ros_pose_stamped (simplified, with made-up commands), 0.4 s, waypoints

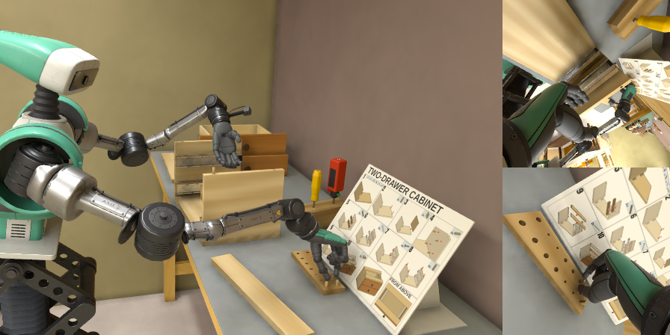R 745 -287 31, 15 -30 -94, 96 27 7, 6, tips 15 32 124, 15 62 125, 6 44 74, -10 40 66, -22 39 59. L 580 69 264, 5 -100 -1, -3 -1 100, 56, tips 15 -11 124, 21 -83 125, 4 -82 125, -13 -83 122, -27 -85 109. Base. Camera 202 -1263 646, 29 91 -30, 96 -29 5
right_pose: {position: {x: 0.7453, y: -0.2865, z: 0.0314}, orientation: {x: 0.601, y: 0.781, z: -0.073, w: 0.155}}
right_gripper: {position: 0.0062}
right_thumb: {thumb_x: 0.0148, thumb_y: 0.0316, thumb_z: 0.1244}
right_index: {index_x: 0.0155, index_y: 0.0616, index_z: 0.1251}
right_middle: {middle_x: 0.0063, middle_y: 0.0440, middle_z: 0.0741}
right_ring: {ring_x: -0.0100, ring_y: 0.0404, ring_z: 0.0662}
right_little: {little_x: -0.0216, little_y: 0.0395, little_z: 0.0593}
left_pose: {position: {x: 0.5803, y: 0.0693, z: 0.2643}, orientation: {x: 0.711, y: 0.008, z: 0.029, w: 0.703}}
left_gripper: {position: 0.0560}
left_thumb: {thumb_x: 0.0149, thumb_y: -0.0114, thumb_z: 0.1244}
left_index: {index_x: 0.0210, index_y: -0.0825, index_z: 0.1254}
left_middle: {middle_x: 0.0040, middle_y: -0.0823, middle_z: 0.1251}
left_ring: {ring_x: -0.0125, ring_y: -0.0831, ring_z: 0.1215}
left_little: {little_x: -0.0273, little_y: -0.0847, little_z: 0.1092}
base: {forward: 0.0000, left: 0.0000, turn_left: 0.000}

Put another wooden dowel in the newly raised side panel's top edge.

right_pose: {position: {x: 0.7456, y: -0.2865, z: 0.0319}, orientation: {x: 0.601, y: 0.781, z: -0.073, w: 0.155}}
right_gripper: {position: 0.0000}
right_thumb: {thumb_x: 0.0149, thumb_y: 0.0402, thumb_z: 0.1244}
right_index: {index_x: 0.0157, index_y: 0.0549, index_z: 0.1252}
right_middle: {middle_x: 0.0063, middle_y: 0.0438, middle_z: 0.0735}
right_ring: {ring_x: -0.0100, ring_y: 0.0406, ring_z: 0.0664}
right_little: {little_x: -0.0214, little_y: 0.0395, little_z: 0.0594}
left_pose: {position: {x: 0.5805, y: 0.0693, z: 0.2641}, orientation: {x: 0.711, y: 0.008, z: 0.029, w: 0.703}}
left_gripper: {position: 0.0558}
left_thumb: {thumb_x: 0.0149, thumb_y: -0.0116, thumb_z: 0.1244}
left_index: {index_x: 0.0210, index_y: -0.0827, index_z: 0.1255}
left_middle: {middle_x: 0.0040, middle_y: -0.0821, middle_z: 0.1249}
left_ring: {ring_x: -0.0125, ring_y: -0.0835, ring_z: 0.1217}
left_little: {little_x: -0.0274, little_y: -0.0851, little_z: 0.1092}
base: {forward: -0.0002, left: 0.0000, turn_left: 0.000}
